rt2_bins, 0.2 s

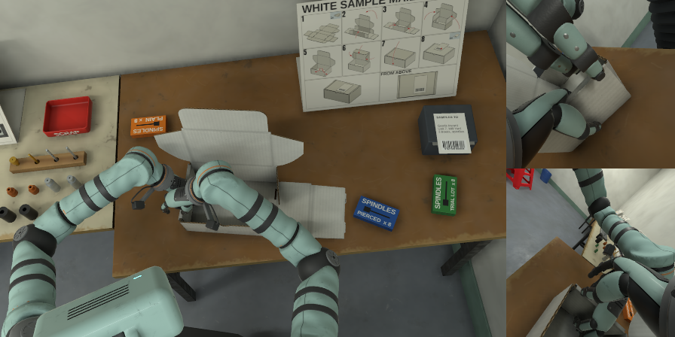R 450 87 107, 1 7 -100, 0 100 7, 8, tips 14 38 104, 17 76 105, 3 41 105. L 507 100 19, -1 7 -100, -8 99 7, 5, tips 13 -33 104, 17 -51 105, 4 -51 103. Base. Camera 80 -235 1189, 41 14 -90, 14 -99 -9

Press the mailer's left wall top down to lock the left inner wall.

0 128 128 128 128 128 128 232 128 128 128 128 126 128 128 128 128 128 128 128 128 128 128 255 128 128 128 128 128 128 128 128 128 128 128 128
